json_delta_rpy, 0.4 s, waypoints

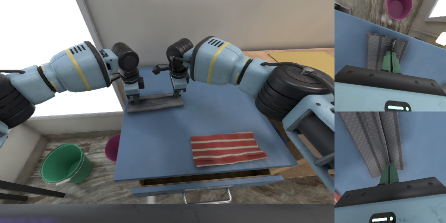R 639 -40 144, 5 1 -100, 98 16 6, 2. L 608 137 143, 4 0 -100, 98 17 4, 2. Base. Head 0 52. Camera 207 0 571, 62 0 -79, 0 -100 0

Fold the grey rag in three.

{"right": {"position": {"x": -0.9, "y": -0.1, "z": -6.3}, "grip": 0.16}, "left": {"position": {"x": -0.9, "y": 0.2, "z": -6.3}, "grip": 0.10}, "base": {"forward": 0.2, "left": 0.0, "turn_left": 0.0}}
